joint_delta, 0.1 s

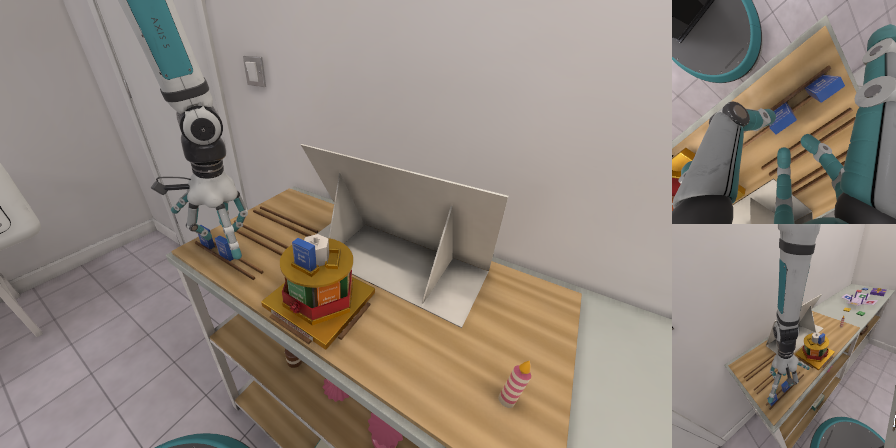R joints -6 46 123 38 13 -25, 462 79 103, 1 14 -99, 99 -10 -1, 45, tips 0 -30 147, 113 -36 129, 18 25 146, -18 25 147, -113 -37 129. Torso joints 874. Base. Camera 107 -462 497, 71 44 -55, 52 -86 -2

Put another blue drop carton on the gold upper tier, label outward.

R497526487538490464491t500505500i500500499m497497500r503496500l500500500 B500500500
